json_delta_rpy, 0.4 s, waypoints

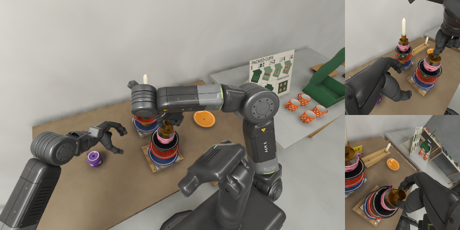R 462 -43 266, 0 -1 -100, 4 -100 1, 24, tips 13 27 124, 24 65 125, 7 66 124, -10 41 57, -22 41 52. L 490 134 251, -29 -50 -82, -87 50 0, 60, tips 15 -9 124, 24 -84 126, 7 -84 125, -10 -41 66, -21 -39 59. Base. Camera 158 210 786, 48 -43 -76, -57 -81 10

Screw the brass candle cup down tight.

{"right": {"position": {"x": 1.2, "y": -1.0, "z": 0.9}, "rotation": {"roll": 0.4, "pitch": 0.4, "yaw": 11.5}, "grip": 0.31, "thumb": {"thumb_x": 0.0, "thumb_y": -4.2, "thumb_z": 0.1}, "index": {"index_x": 0.0, "index_y": 2.9, "index_z": -0.2}, "middle": {"middle_x": 0.0, "middle_y": 3.4, "middle_z": 0.2}, "ring": {"ring_x": 0.1, "ring_y": -0.3, "ring_z": 0.1}, "little": {"little_x": 0.5, "little_y": -0.1, "little_z": 0.5}}, "left": {"position": {"x": 0.2, "y": -0.8, "z": 0.1}, "rotation": {"roll": 0.1, "pitch": -0.1, "yaw": 0.4}, "thumb": {"thumb_x": 0.2, "thumb_y": 0.6, "thumb_z": 0.0}, "index": {"index_x": 0.0, "index_y": 0.6, "index_z": 0.0}, "middle": {"middle_x": 0.0, "middle_y": 0.4, "middle_z": 0.0}, "ring": {"ring_x": 0.0, "ring_y": 0.0, "ring_z": 0.1}, "little": {"little_x": 0.5, "little_y": 0.8, "little_z": -0.6}}, "base": {"forward": 0.2, "left": -0.8, "turn_left": 0.0}}
